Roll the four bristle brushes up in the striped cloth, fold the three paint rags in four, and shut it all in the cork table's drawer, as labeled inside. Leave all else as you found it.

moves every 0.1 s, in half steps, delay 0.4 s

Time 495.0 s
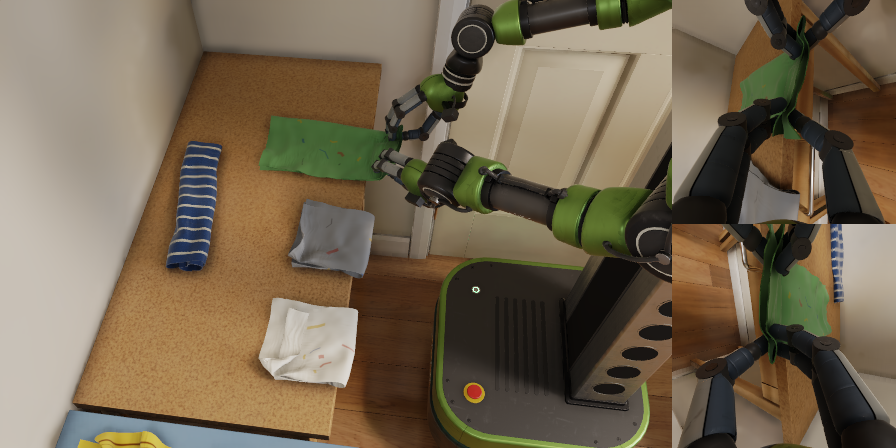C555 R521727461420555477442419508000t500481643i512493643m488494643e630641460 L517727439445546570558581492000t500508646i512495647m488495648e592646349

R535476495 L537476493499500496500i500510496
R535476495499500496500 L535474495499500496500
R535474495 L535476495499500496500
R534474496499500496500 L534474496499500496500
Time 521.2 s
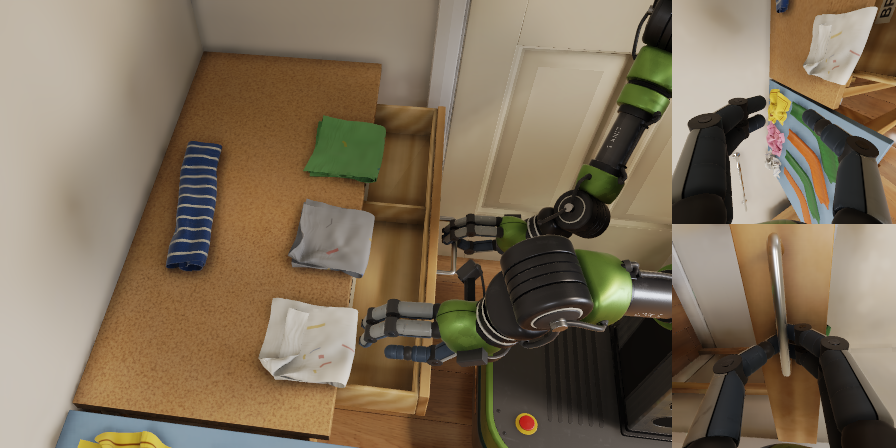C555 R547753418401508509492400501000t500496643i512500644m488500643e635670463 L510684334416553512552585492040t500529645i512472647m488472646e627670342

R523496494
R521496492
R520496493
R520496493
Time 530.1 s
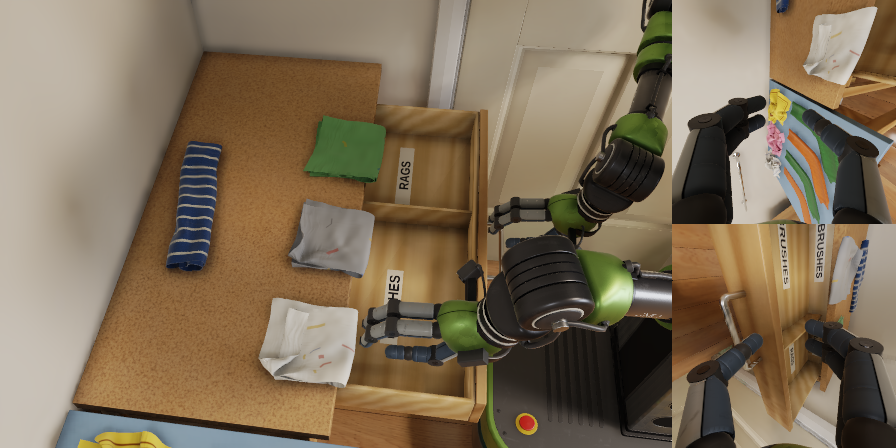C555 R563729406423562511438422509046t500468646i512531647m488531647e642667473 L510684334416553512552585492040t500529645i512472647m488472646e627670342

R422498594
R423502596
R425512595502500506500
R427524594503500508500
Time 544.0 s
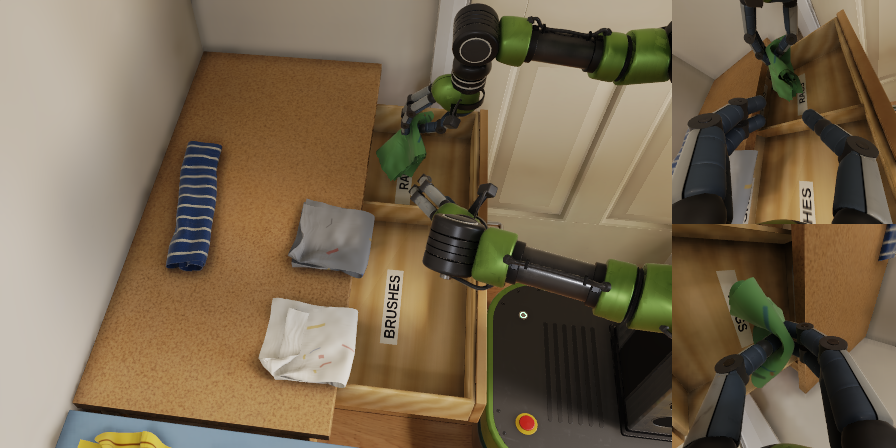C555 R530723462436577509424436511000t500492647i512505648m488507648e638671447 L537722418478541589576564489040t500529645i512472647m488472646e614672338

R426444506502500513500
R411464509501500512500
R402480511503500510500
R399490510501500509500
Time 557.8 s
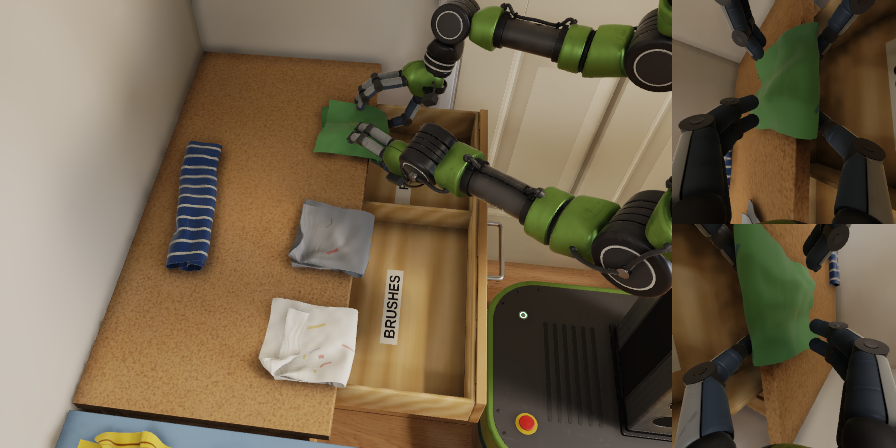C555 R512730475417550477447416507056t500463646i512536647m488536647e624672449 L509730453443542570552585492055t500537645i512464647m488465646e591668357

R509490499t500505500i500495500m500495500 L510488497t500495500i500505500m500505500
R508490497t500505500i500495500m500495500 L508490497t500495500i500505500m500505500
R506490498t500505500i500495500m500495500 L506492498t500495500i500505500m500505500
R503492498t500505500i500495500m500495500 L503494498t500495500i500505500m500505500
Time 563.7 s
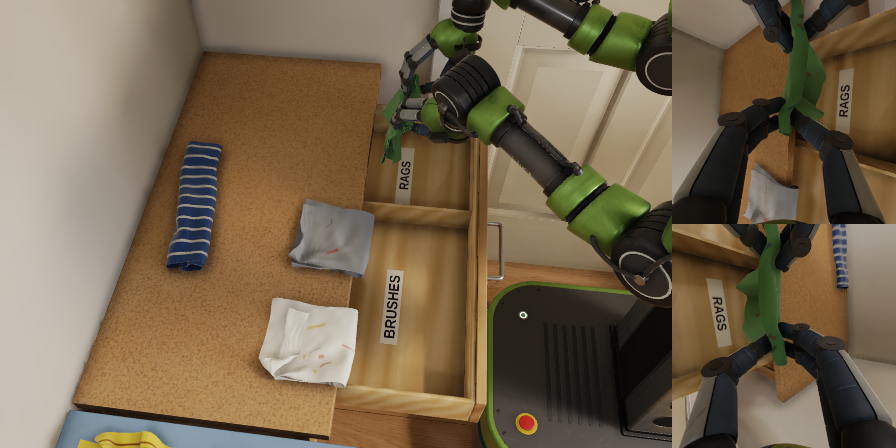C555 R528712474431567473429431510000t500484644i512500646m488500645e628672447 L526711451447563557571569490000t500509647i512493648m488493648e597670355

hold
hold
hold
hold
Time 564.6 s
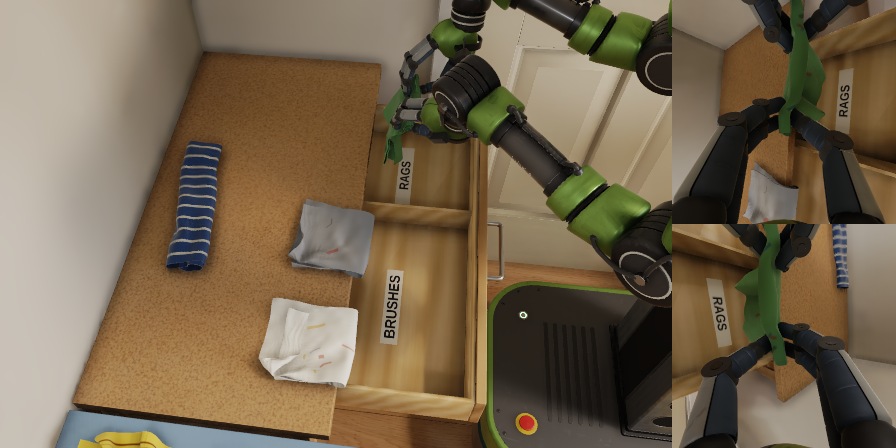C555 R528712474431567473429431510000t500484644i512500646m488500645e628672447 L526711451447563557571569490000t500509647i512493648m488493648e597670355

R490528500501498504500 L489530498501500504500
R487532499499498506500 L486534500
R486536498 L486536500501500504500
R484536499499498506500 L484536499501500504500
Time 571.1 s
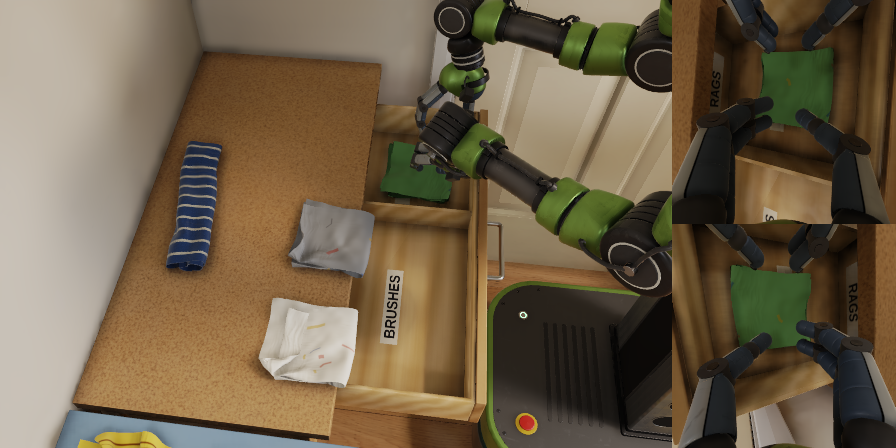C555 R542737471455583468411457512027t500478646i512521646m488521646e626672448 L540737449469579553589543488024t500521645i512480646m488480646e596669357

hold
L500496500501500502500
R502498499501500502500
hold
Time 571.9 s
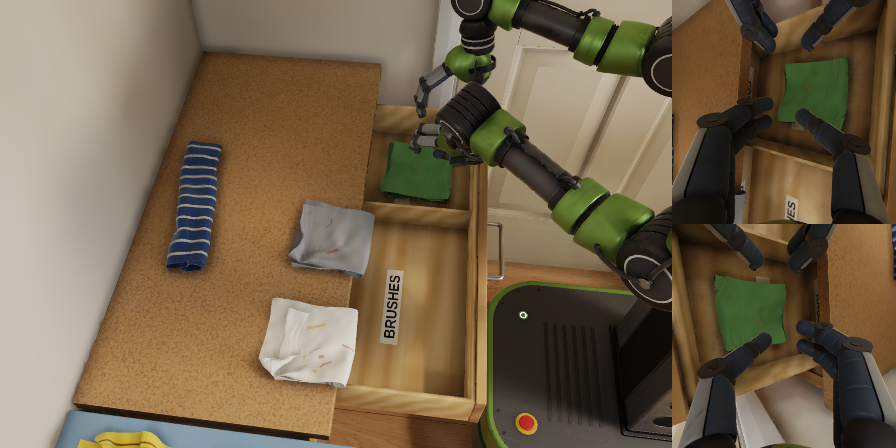C555 R541728472445578469417446512027t500478646i512521646m488521646e630672446 L538727450460574554583554488024t500521645i512480646m488480646e599670354

R481494435503500510500 L480496433503502510500t500514500
R473492414502500513500 L472494412505502514500
R471492400502500516500i500503500 L469492397504502517500i500496500
R466492394501500519500 L465492392506502518500
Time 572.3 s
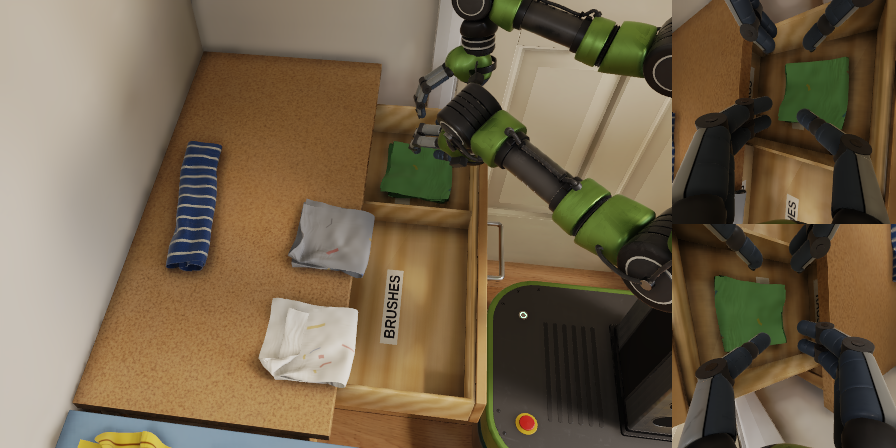C555 R540728471444577470417445512034t500474646i512525647m488525647e631672445 L537727448459573555583555488032t500525645i512477646m488476646e599670353

R466494394501500519500 L465494392506502518500
R465496395501500519500 L464498393506502518500
R463502396501500519500 L462504395504500517500
R462510397503500518500 L460512396504500517500
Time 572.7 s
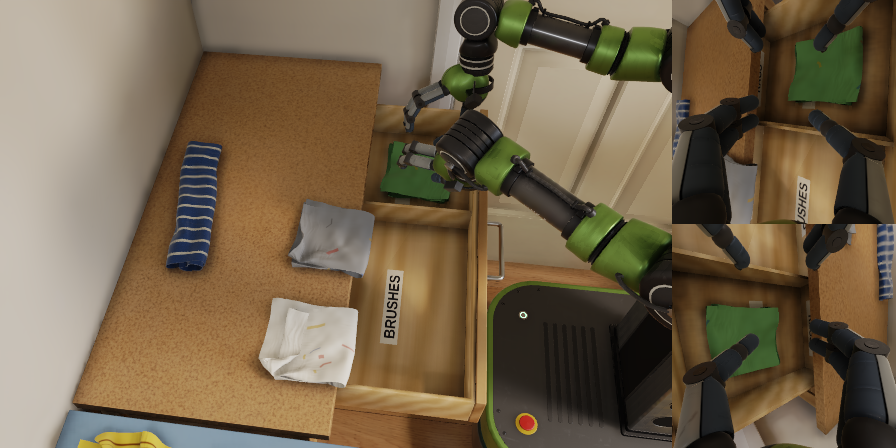C555 R536727457439574471421439511056t500463646i512536646m488536646e635671444 L533726435455569557578561489055t500536645i512465646m488464646e604672346

R459516397502500516500 L460518396503500518500
R459520397502500516500 L459520397502500516500
R457522398502500516500 L459522397502500516500
R459522401502498516500 L458522400503500515500
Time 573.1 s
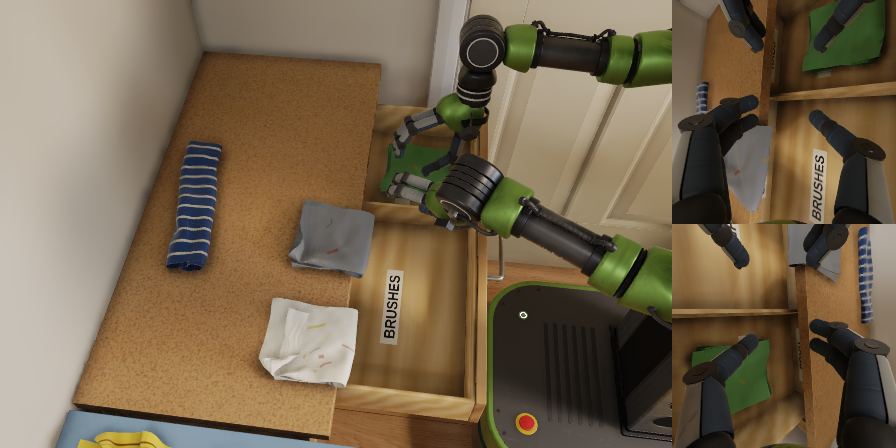C555 R529726441432567472428431510056t500463646i512536647m488536646e640671446 L526726418449562560572568490055t500537645i512464646m488464646e612672338

R464518415500498514500 L466520414502500513500
R474514432500498510500 L473516431503500510500
R486508459500500507500 L484508457500500507500
hold
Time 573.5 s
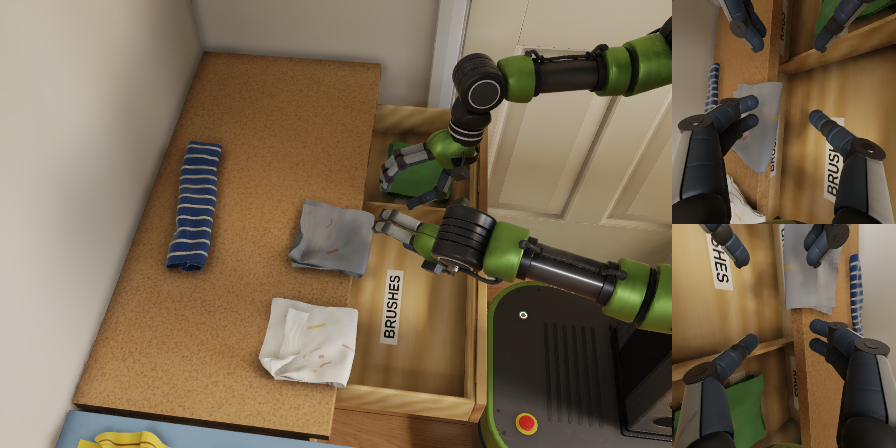C555 R522730424426562473434425509056t500463646i512536647m488536646e638671450 L519729401445557561566575491055t500537645i512464646m488464646e617672336

R500500493
hold
hold
hold
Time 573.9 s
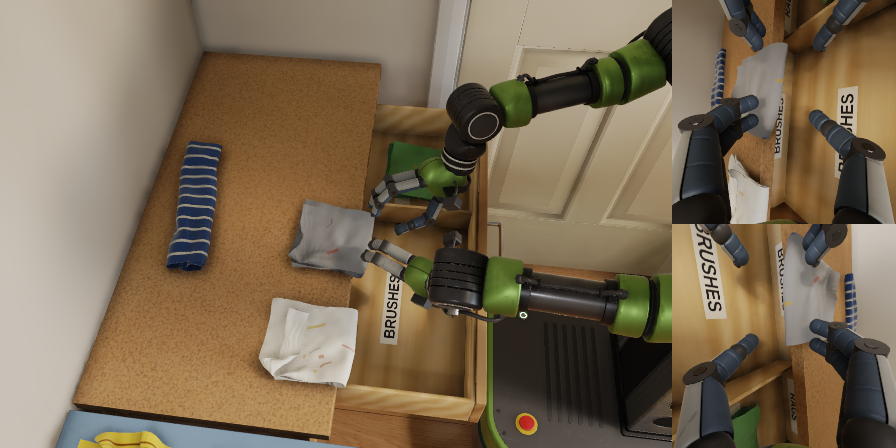C555 R518732414423558473439422509056t500463646i512536647m488536646e633672450 L514732391442552562561578491055t500537645i512464646m488464646e618672337

R489500498501500504500 L489500498501500504500
R476500497501500509500 L474500499501500509500
R460500499502500513500 L461500501502500513500
R452498502502500516500 L453500504503500515500
R452498505502500513500 L453498506502500513500
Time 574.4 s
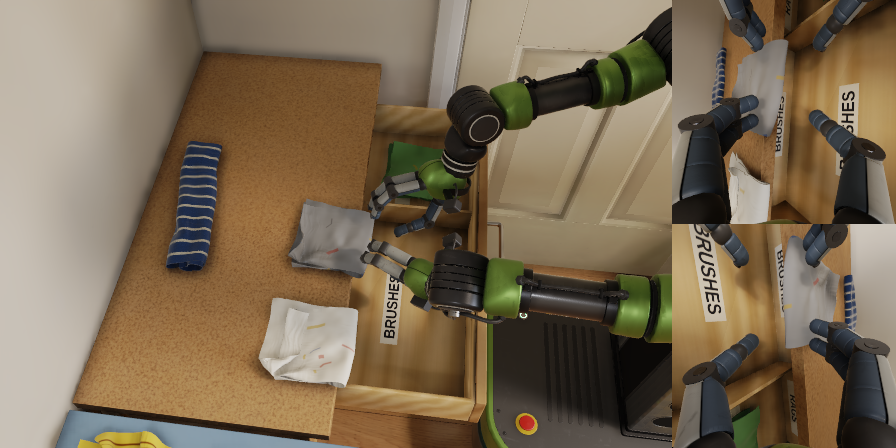C555 R517732413422557473439421509056t500463646i512536647m488536646e632672450 L514732390441552562561579491055t500537645i512464646m488464646e618672337

R456498507501500509500 L456498507
R463498507 L462496505500500507500
R469498505 L469498505
R481498504 L480498502
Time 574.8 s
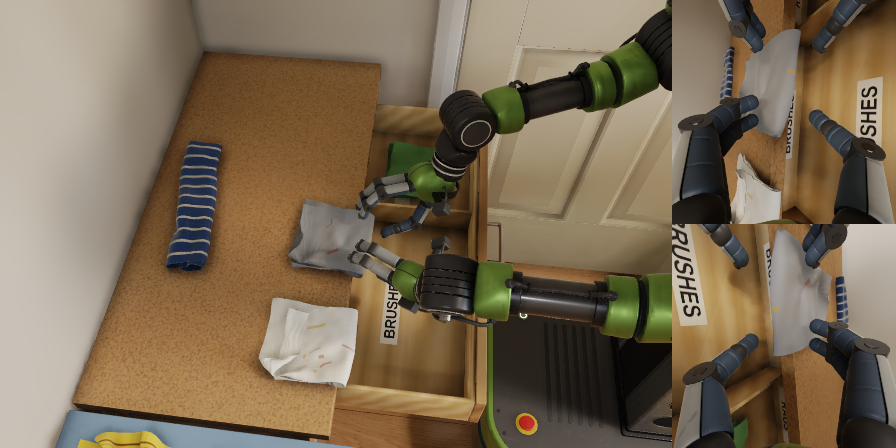C555 R511732413419552474445417508056t500463646i512536647m488536646e629672450 L508732390438548562556583492055t500537645i512464646m488464646e615672338

hold
hold
R500498500
hold
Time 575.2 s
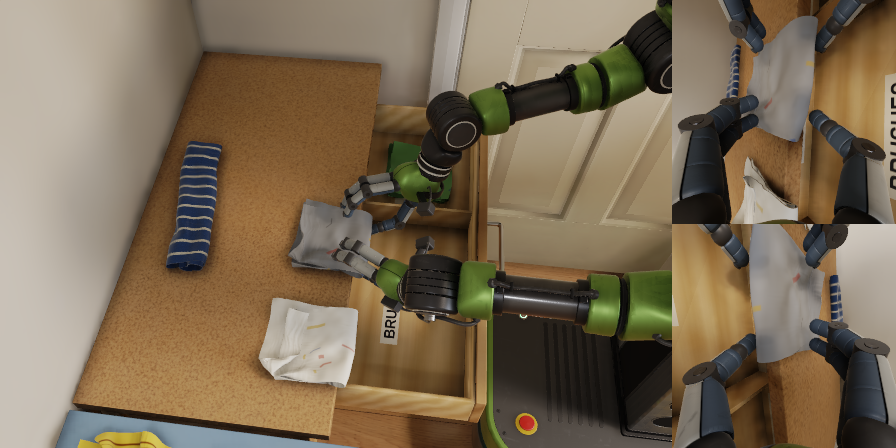C555 R504732414417550474447416508056t500463646i512536647m488536646e625672448 L501732391436545563553585492055t500537645i512464646m488464646e610672339

hold
R504494499t500505500i500495500m500495500 L504494499t500495500i500505500m500505500
R507488500 L507488500
R509484499t500505500i500495500m500495500 L509484499t500495500i500505500
R509482499t500505500i500495500m500495500 L509482499t500495500i500505500m500505500
R507484500t500505500i500495500m500495500 L507484500t500495500i500505500m500505500
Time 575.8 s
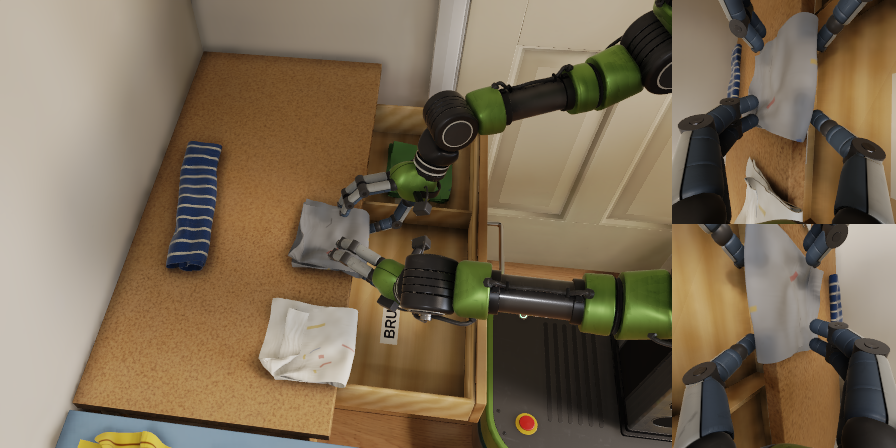C555 R504732414417550474447416508056t500463646i512536647m488536646e623672448 L500732391436545563552585492055t500537645i512464646m488464646e609672340

R507486500t500505500i500495500m500495500 L507486500t500495500i500505500m500505500
R504488499t500505500i500495500m500495500 L504488499t500495500i500505500m500505500
R503490500t500505500i500495500m500495500 L503490500t500495500i500505500m500505500
R500492500t500505500i500495500m500495500 L500490500t500495500i500505500m500505500
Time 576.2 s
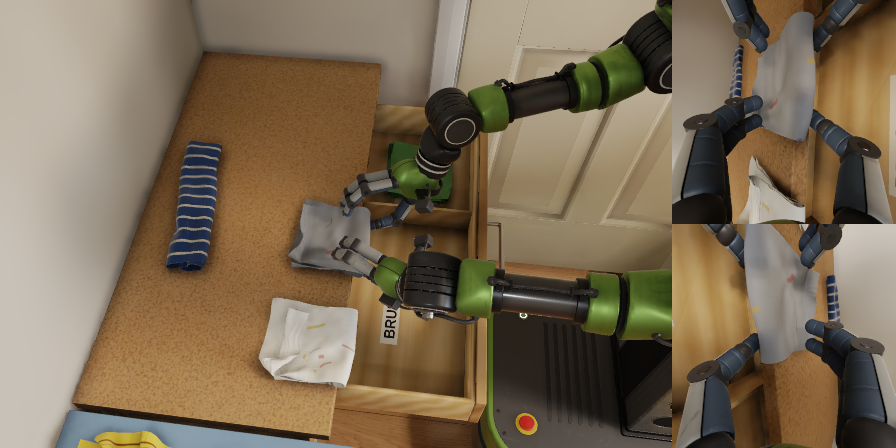C555 R504730414417550474447416508045t500468646i512531647m488531647e624672448 L501730391436545563552585492045t500531645i512470647m488469646e610672339

R498492501t500505500i500495500m500495500 L498492501t500495500i500505500m500505500
Rt500505500i500495500m500495500 L496494501t500495500i500505500m500505500
R500494500t500505500i500495500m500495500 L491496501t500495500i500505500m500505500
R500496500t500501500i500495500m500495500 L491498501t500495500i500505500m500505500
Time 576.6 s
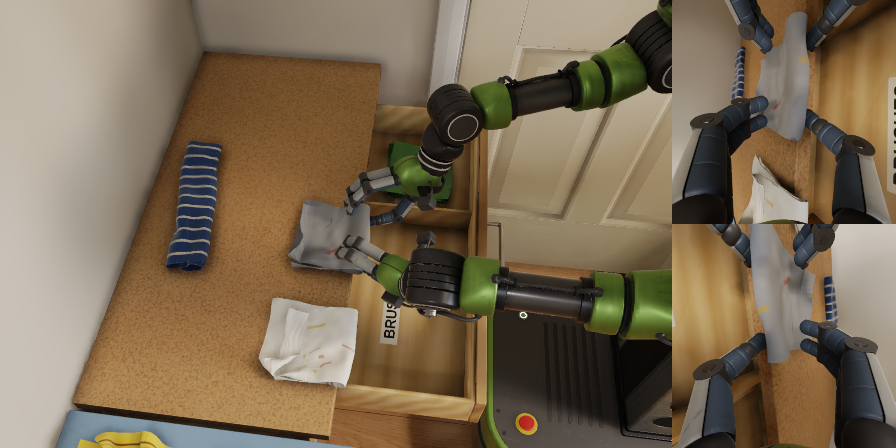C555 R505728414417550474447416508032t500475646i512524647m488524647e625672449 L502728391436545563552585492031t500524645i512476646m488476646e611672339

R500498500500500503500i500495500m500495500 L494500502t500495500i500505500m500505500
R502502499t500500499i500495500m500495500 L498502501t500495500i500505500m500505500
R502506499i500495500m500495500 L503504500t500495500i500505500m500505500
R504506499i500495500m500495500 L504506499t500495500i500505500m500505500
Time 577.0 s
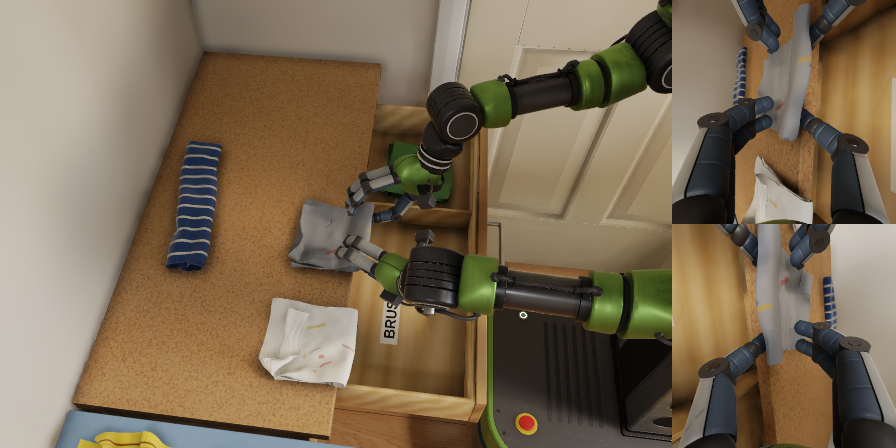C555 R505727414417550474447416508024t500478646i512519647m488519647e625672449 L501727391436545563552585492021t500519645i512481646m488481646e611672339

R504508499i500495500m500495500 L506508498t500495500i500505500m500505500
R507506500i500495500m500495500 L506506498t500495500i500505500m500505500
R507506500i500495500m500495500 L506506498t500495500i500505500m500505500
Ri500495500m500495500 Lt500495500i500505500m500505500
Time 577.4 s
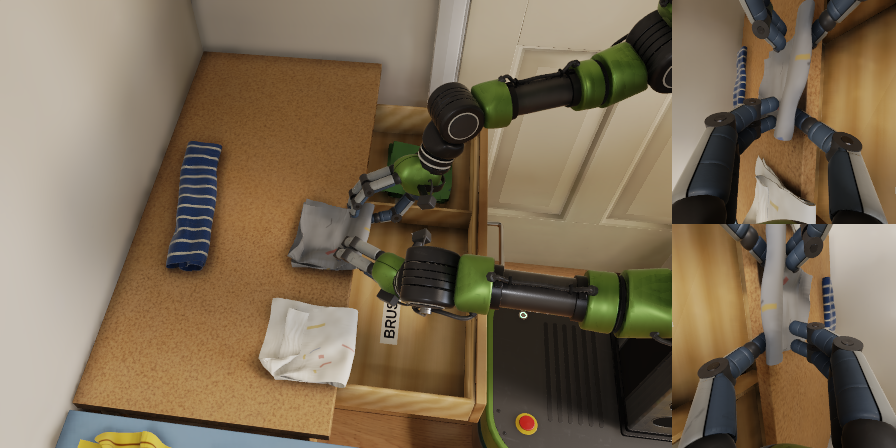C555 R505727414417549474448415508018t500478645i512513647m488514647e625672449 L500727391436545563552585492010t500513645i512487647m488486646e610672339

Ri500495500m500495500 Lt500494500i500506500m500506500
R502500499i500494500m500495500 L503500500t500498499i500507499m500507499
Ri500497500m500497500 Li500508499m500508499
Rt500509498i500494497m500494497 Lt500491496i500507497m500507497
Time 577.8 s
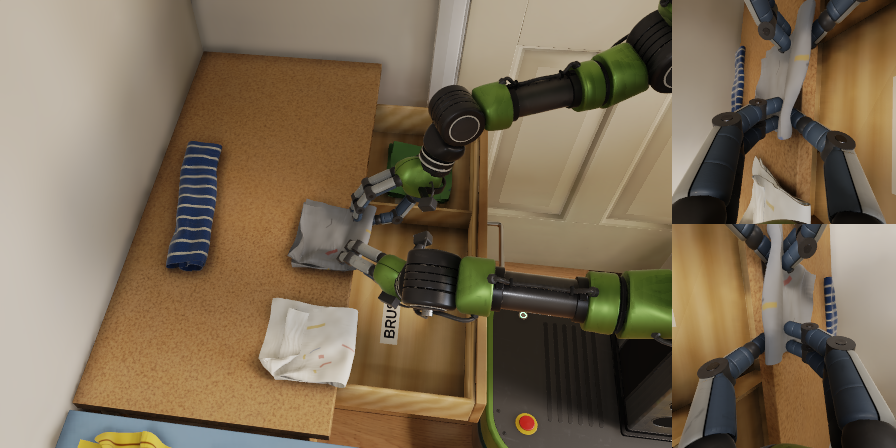C555 R506729414417549474448415508013t500479645i512508647m488508647e626672449 L501729391436545563552585492000t500509646i512491647m488491647e610672339

Rt500517494i500489494m500489494 Lt500483492i500512494m500511494
Rt500522491i500485492m500485492 Lt500482492m500511494
Lt500485494i500510495m500510495
Lt500485493
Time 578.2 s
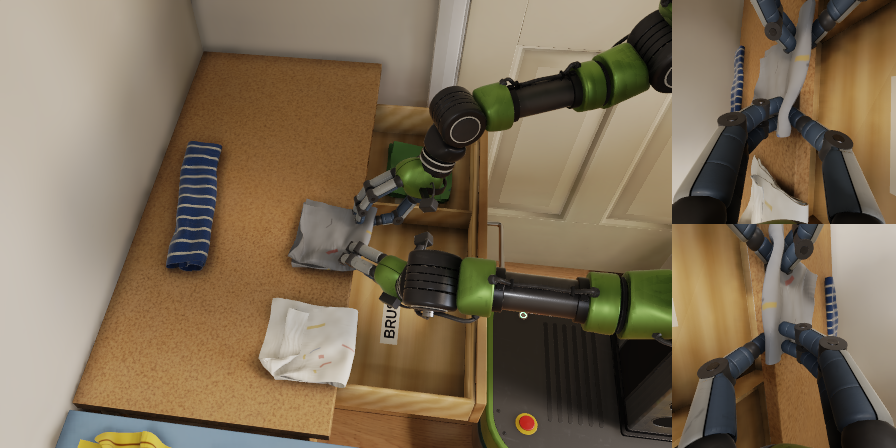C555 R506729414417549474448415508007t500479645i512502647m488503647e626672449 L501729391436545563552585492000t500510647i512494648m488493648e610672339

Ri500487493 Lt500485493i500512494m500511495
Lt500484493
hold
Lt500484492i500513494m500512494
Lt500483492
Li500514494m500513494
hold
R503492500500500497500 L502492499499500498500t500482491i500515493m500514494
R503480500499500496500 L502480499499500496500
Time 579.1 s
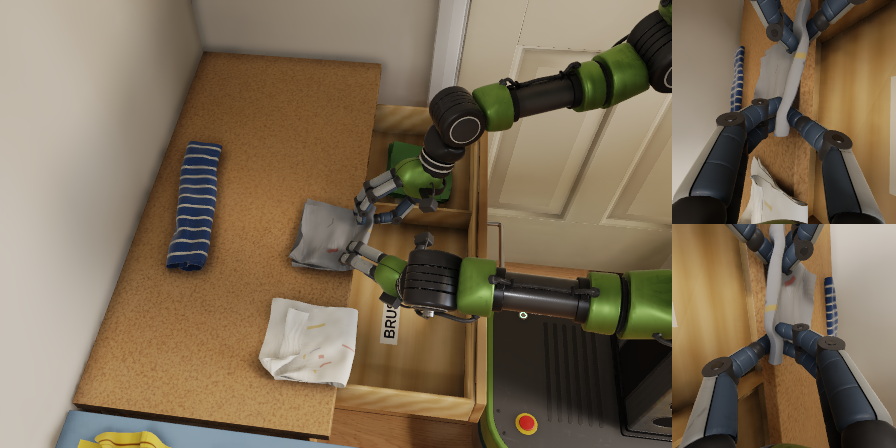C555 R506729414417549474448415508000t500485644i512499645m488501646e626672449 L501729391436545563552585492000t500508647i512492648m488493648e610672339

R501462502499500491500 L502460499499500491500t500481491
R501442502499500488500 L503442500499500488500t500480490i500516492m500515493
R502428503500500486500 L504428502497500485500t500478488i500518491m500517492
R506422505498500484500 L510422503498500484500t500476487i500520490m500518491
R511422509498500484500 L515420507498500484500t500475486m500519490
R518424514498500484500 L521422512498500484500
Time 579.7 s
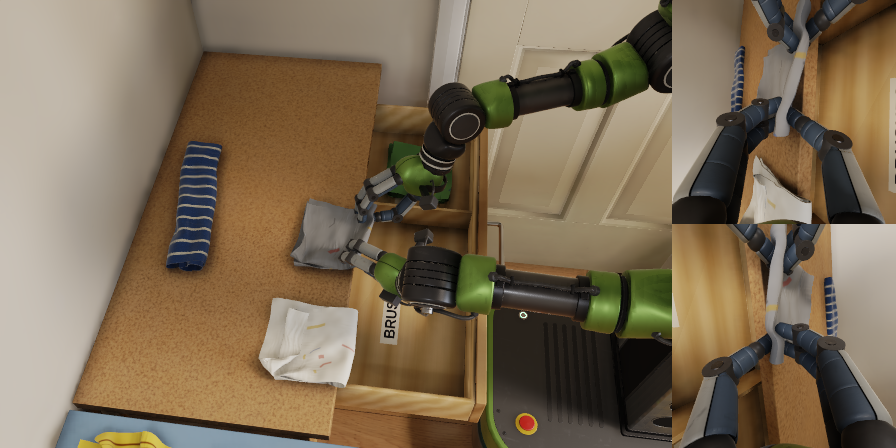C555 R506726414418551474445417508000t500485644i512499645m488501646e625672449 L501725391438547562555583492000t500507647i512492648m488493648e610672339

R526430523497500485500 L528428522497500485500
R533438536498500487500 L536438533498500487500
R538454547497500490500 L543452543497500490500
R544470555 L545468554500500493500
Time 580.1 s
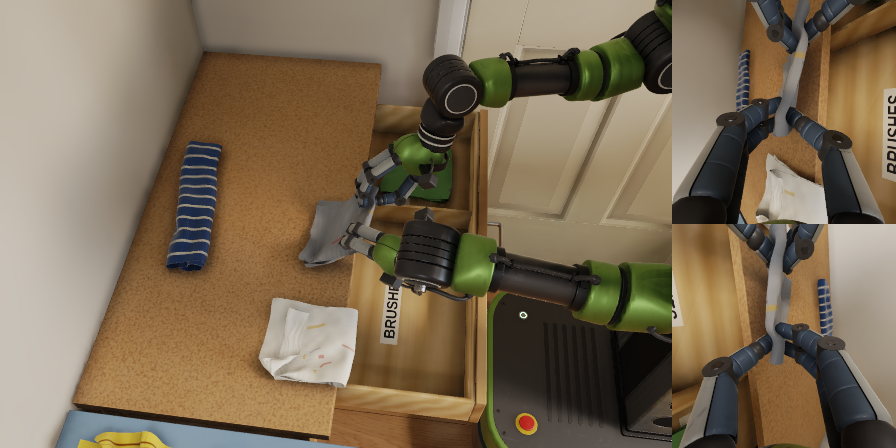C555 R506715414422557473439421509000t500485644i512499645m488501645e624672448 L502715392441552562561579491000t500507647i512493648m488494647e609672340

R544482562499500496500 L547480560
R545490566 L545490564500500497500
R540496570 L542496566
R534500572 L537500569
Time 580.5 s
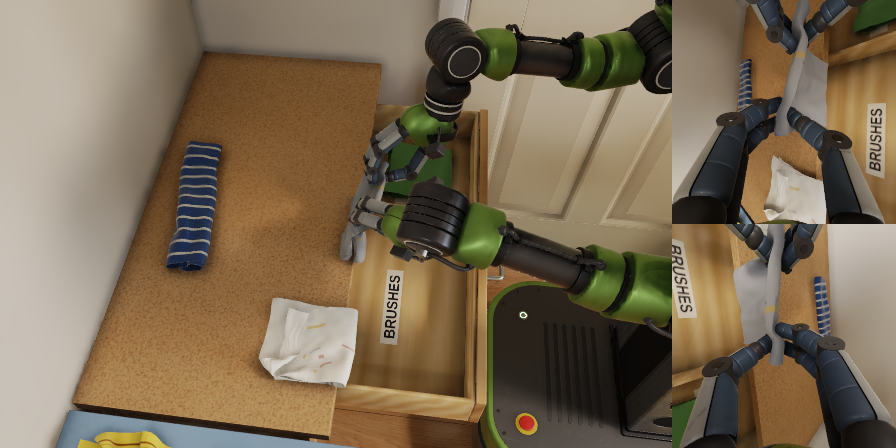C555 R511705419427563472433426510000t500485644i512499645m488500645e624672448 L507705396445558561567574490000t500507647i512493648m488494647e608672340

R528502574 L531502571
R523502577 L526502575
R518504578 L520504577
R517504579502500499500 L518504578
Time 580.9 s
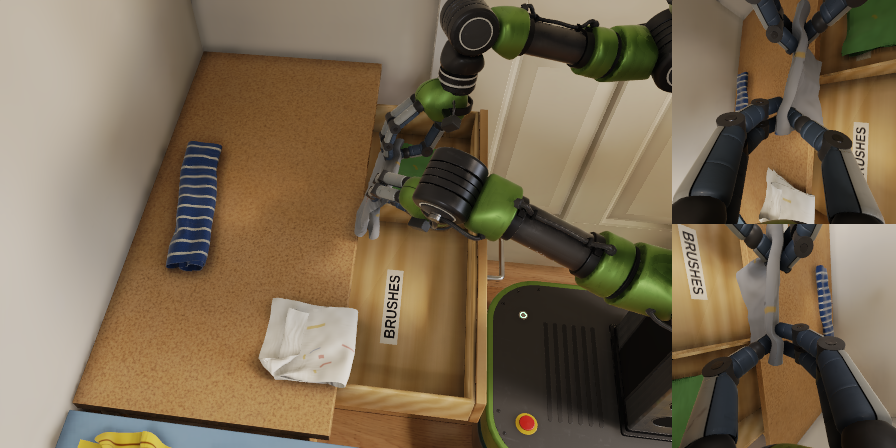C555 R518703431428564472432428510000t500485644i512499645m488500645e632672449 L515703408447559561569572491000t500507647i512493648m488494647e610672340

R516504577 L516504577
R516504577 L517504576
R516506577 L517504576
R516506577 L517506576
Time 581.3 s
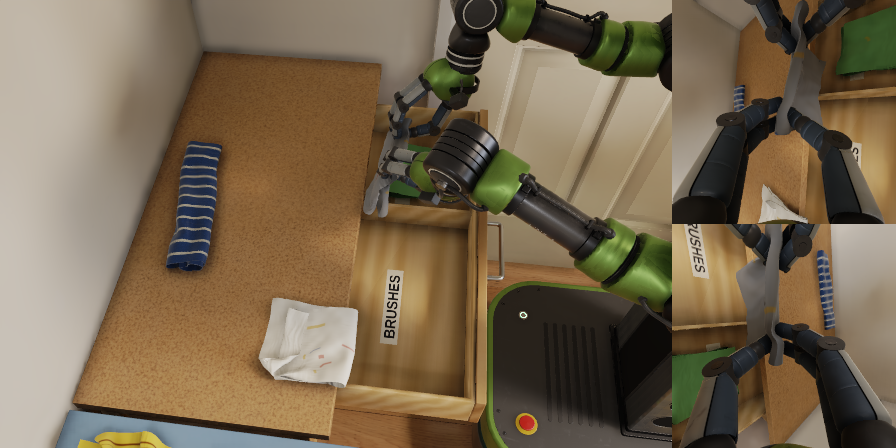C555 R522704443428564472432428510000t500485644i512499645m488500645e633672447 L519704420447559561569572491000t500507647i512493648m488494647e607672341

R516510577 L514510576
R513516574 L512518575
R510528569 L510530569
R504542561 L506544560
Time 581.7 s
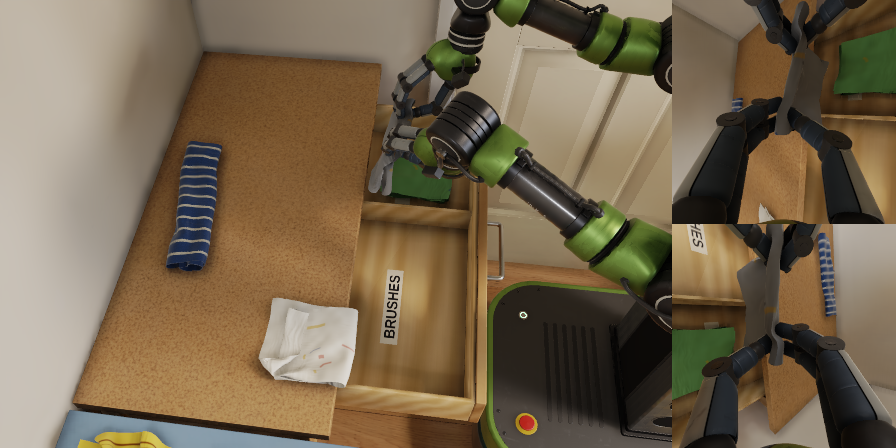C555 R524705456429564472431428510000t500485644i512499645m488500645e632672446 L521704433447559561569572491000t500507647i512493648m488494647e603672346

R501548550 L503548549
R501544539 L501544536
R500530527 L500532524
hold
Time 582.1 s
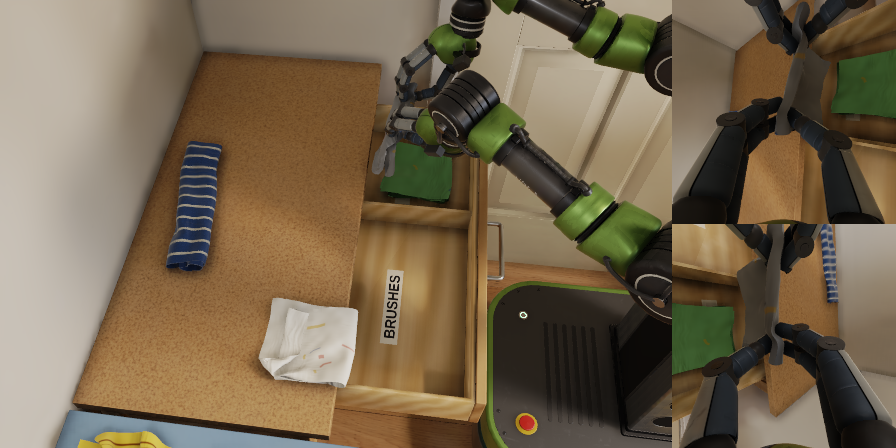C555 R526707466429564472431428510000t500485644i512499645m488500645e630672446 L522707443447559561569572491000t500507647i512493648m488494647e600671350

R501506504
L502502499
hold
hold
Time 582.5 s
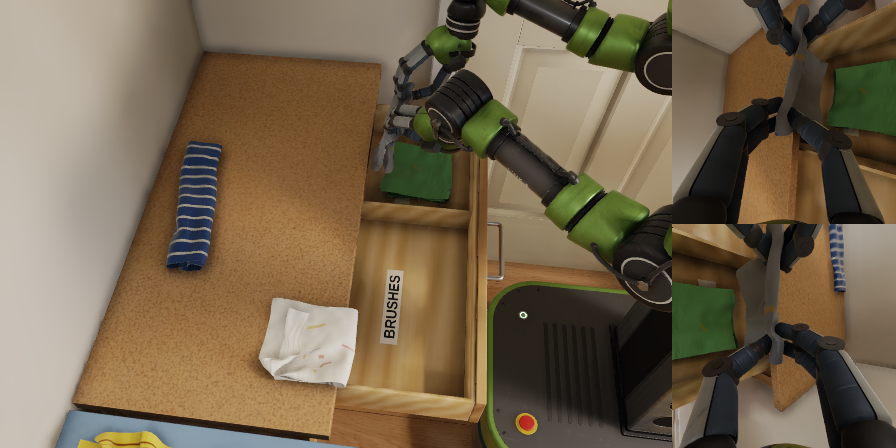C555 R525715474429564472431428510000t500485644i512499645m488500645e627672447 L522714451447559561569572491000t500507647i512493648m488494647e597670354

hold
hold
hold
hold
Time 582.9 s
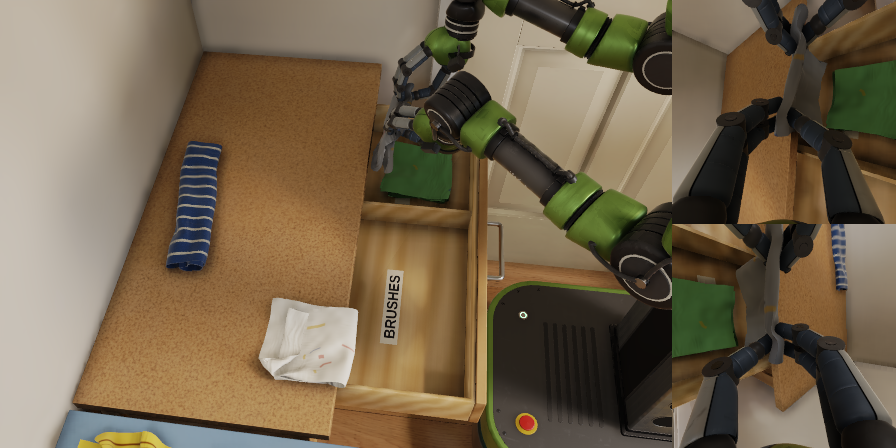C555 R525715474429564472431428510000t500485644i512499645m488500645e627672447 L522715452447559561569572491000t500507647i512493648m488494647e597670354

R500504500 L499504498
R497510500 L496510498
R491520501500500503500 L492520499
R488526501 L487528499500500503500
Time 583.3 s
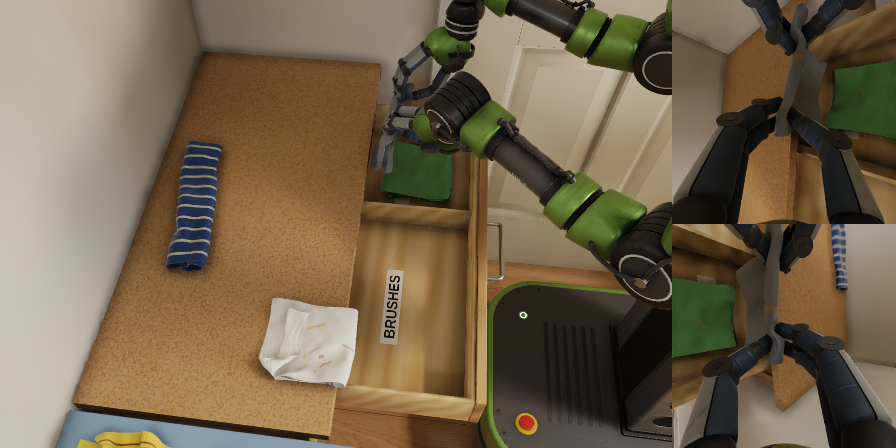C555 R525715474429564472431428510000t500485644i512499645m488500645e627672447 L522715452447559561569572491000t500507647i512493648m488494647e597670354

R486532500501500504500 L486532500
R486532500 L486534500501500504500
R486534500501500504500 L486534500
R487534499 L487534499501500504500
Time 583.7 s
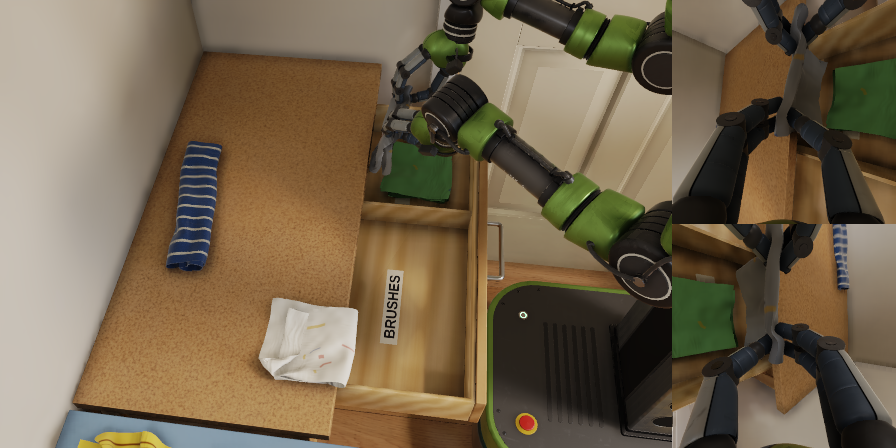C555 R524718474428564472432428510000t500485644i512499645m488500645e627672448 L521717452447559561569572491000t500507647i512493648m488494647e597670355

R492536499 L492536499
R494536499 L496536498500500500500
R500536500500500497500 L499536498
R504536499 L504536499500500497500
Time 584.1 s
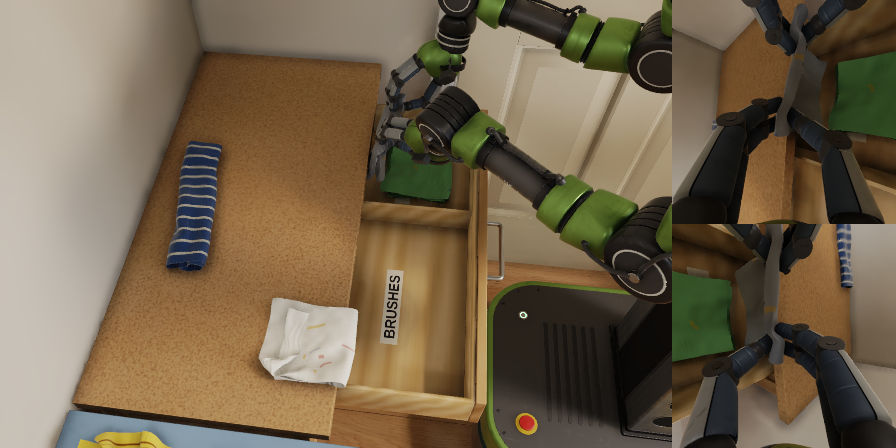C555 R521724475427562472433426510000t500485644i512499645m488500645e625672449 L518724452445557561567574491000t500507647i512493648m488494647e595669356

R510534497501500494500 L512534496498500494500
R518532497499500491500 L519532496499500491500
R524528495499500488500 L524528495499500488500
R528526495499500488500 L528526495499500488500
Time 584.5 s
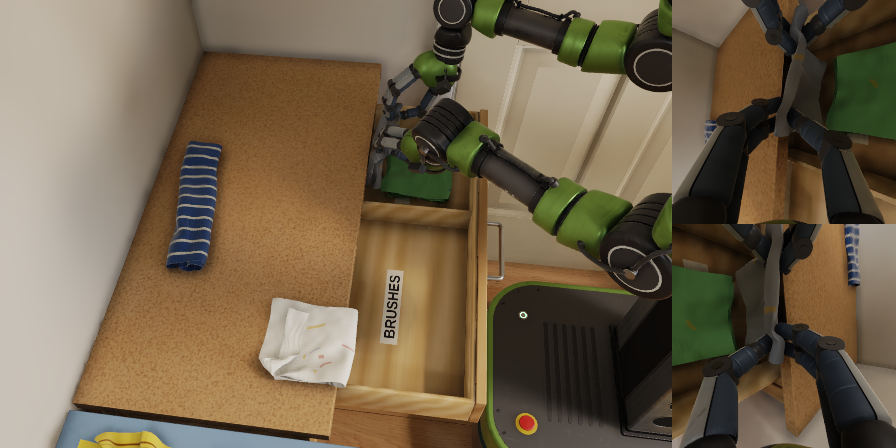C555 R521729475427563472433426510000t500485644i512499645m488500645e624672449 L518729452445557561567574491000t500507647i512493648m488494647e594669357

R531522495500500486500 L530524494498502487500
R531522495498500484500 L531522492497502482500
R531522495497500482500m500486493 L531522492496500481500
R531522495496500481500 L530522494498500480500
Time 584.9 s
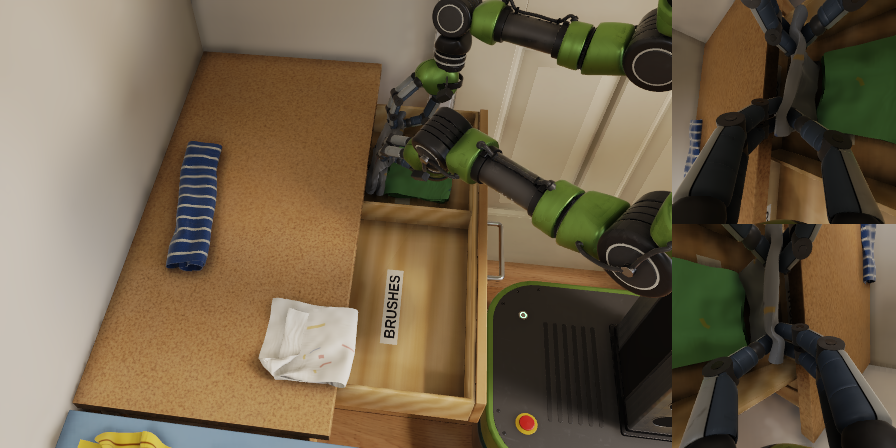C555 R523735474430566472430430510000t500485644i512499645m488500645e624672449 L520735452448560561571570490000t500507647i512493648m488494647e593669358

R531522495498500480500 L530522494499500481500
R530522494498500480500 L530522494498500480500
R528522495498500480500 L528522495498500480500
R528522495498500480500 L528520495498500480500
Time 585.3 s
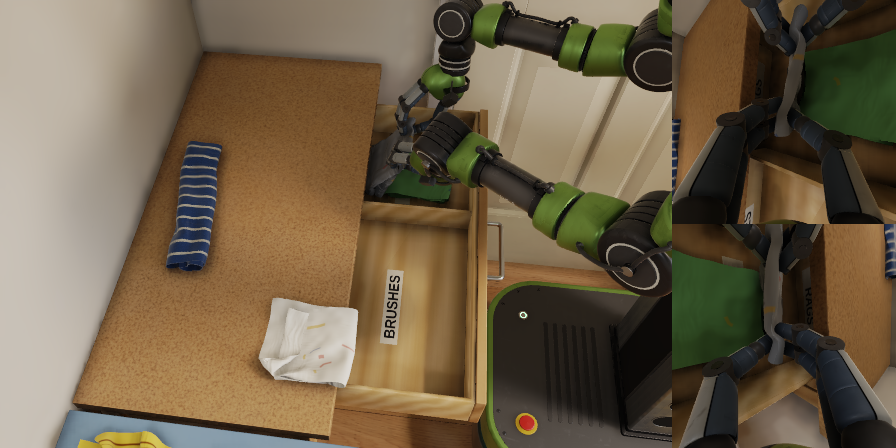C555 R528739474436571471424436511000t500485644i512499645m488500645e624672449 L525739451454566560577563489000t500507647i512493648m488494647e593669358

R528520495498500480500 L528520495498500480500
R528520495498500480500 L528520495496500481500
R530520494498500480500 L530522494496500481500
R529520496498500480500 L530520494496500481500i500520490
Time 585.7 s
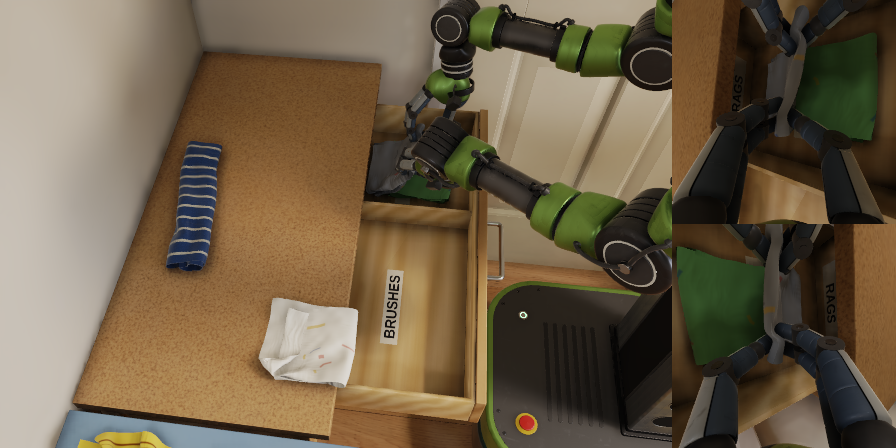C555 R533743473445578470417445512000t500485644i512499645m488500645e623672450 L530743451462571559583554488000t500507647i512493648m488494647e593668358

R527516496497500482500 L527518493497500482500
R522512497498500487500 L521512495500500486500
hold
R508504497499500496500 L508502497
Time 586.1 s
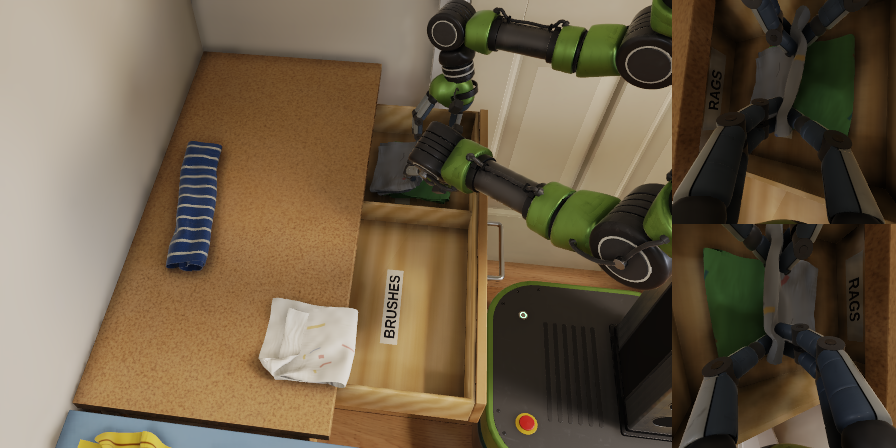C555 R538747472455583468411457513000t500485644i512499645m488500645e621672451 L535747450471577557589543488000t500507647i512493648m488494647e591668360

hold
hold
R502498499
hold
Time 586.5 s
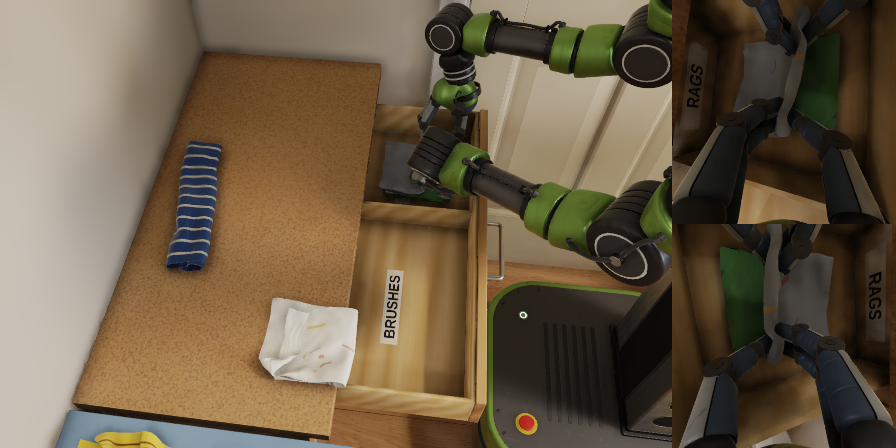C555 R541749472460586468409462513000t500485644i512499645m488500645e620672451 L538749449476578557592538488000t500507647i512493648m488494647e590667361

hold
Rt500514494i500491495m500490494 Lt500480488i500517491m500515492
Rt500505498i500504499m500503499 Lt500494495i500504496m500503497
Rt500496501i500518501m500517501 Lt500509498i500491498m500490499
Rt500492502i500521502m500520502 Lt500514500i500487500m500486500
Rt500490503i500520502m500520502 Lt500515500i500486500m500485500
Rt500495502i500510501m500510501 Lt500509501i500492501m500492501
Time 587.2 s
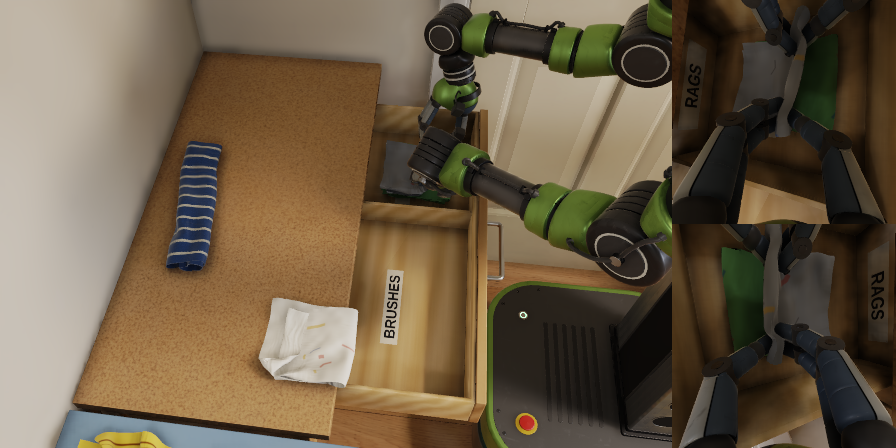C555 R541749472460586468408463514000t500485644i512499645m488500645e620672452 L538749449476579557592537487000t500507646i512493648m488494647e590667361

Rt500498500 Lt500503500i500497500m500497500
hold
R502498499m500499500 Lt500499500m500501500
R502496499
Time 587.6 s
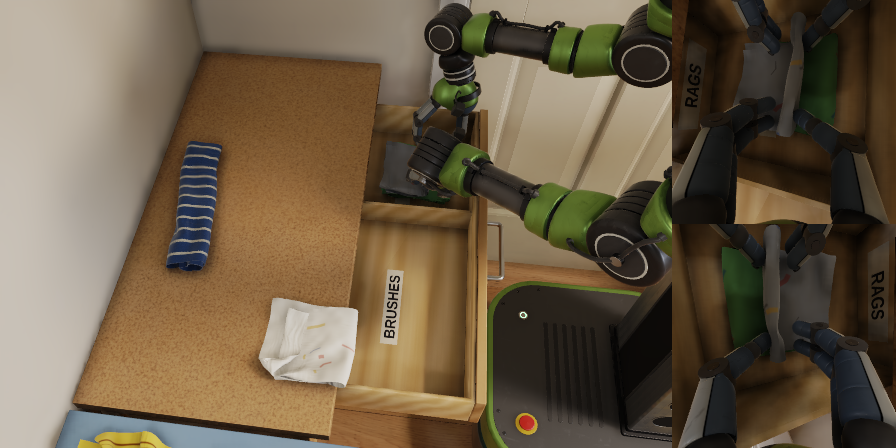C555 R541749472460586468408463514027t500478646i512521647m488521647e620672452 L538749449476579557592537487025t500521645i512480646m488480646e590667361

L502496499
R502494499 L502494499
R502492499 L502492499
R503490498 L503488498
R503486498 L503486498
R503482498 L504482499
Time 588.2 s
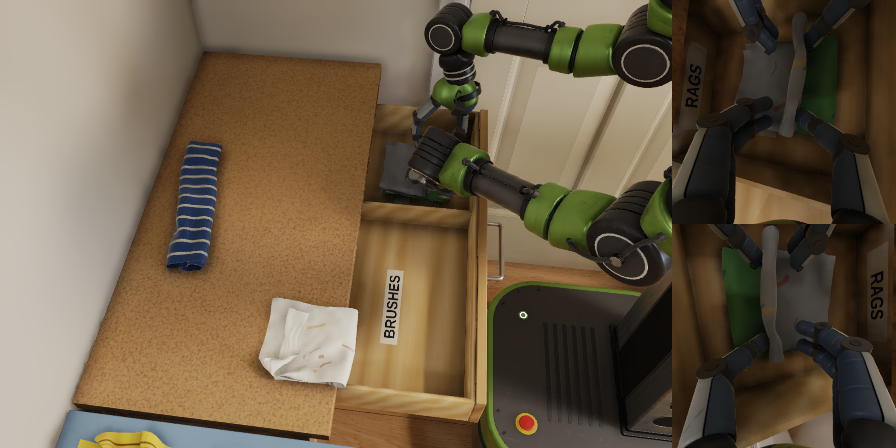C555 R541749472460586468408463513027t500477645i512521647m488521647e620672452 L538749449476579557592537487024t500521645i512480647m488480647e590667361

R503476498 L504478499
R504474499 L504474499
R506472498 L505472497
R504468499501500504500 L505468497500500503500
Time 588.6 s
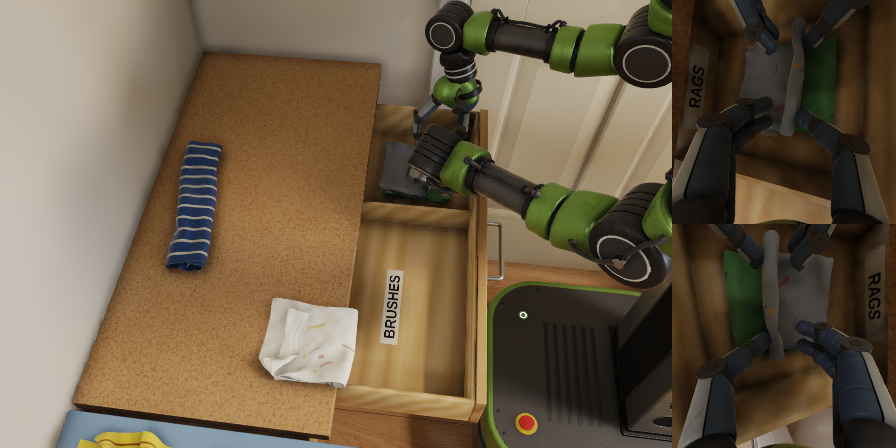C555 R541747472460586468408463514027t500477645i512521647m488521647e620672451 L538747449476579557592537487024t500521645i512480647m488480647e591668360

R505464497502500506500 L505464497500500507500
R503458498501500509500 L504458499501500509500
R502452499502498513500 L502452499502500513500
R499444498503498518500 L499446498503500518500
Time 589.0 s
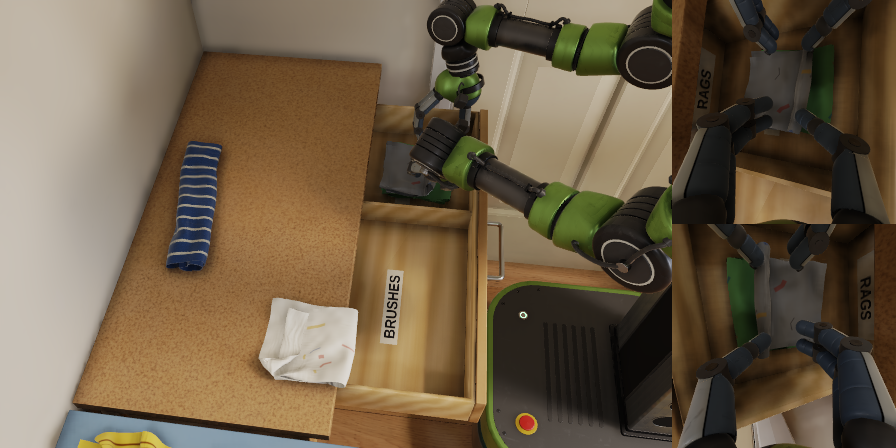C555 R542743472460586468408463513027t500477645i512521647m488521647e622672451 L539743449476579557592537487024t500521645i512480647m488480647e592668359

R497438500503500522500 L496438501503500522500
R493430500504500527500 L491430501504500527500
R493440500503500525500 L493440500505500524500
R494462499 L494460499
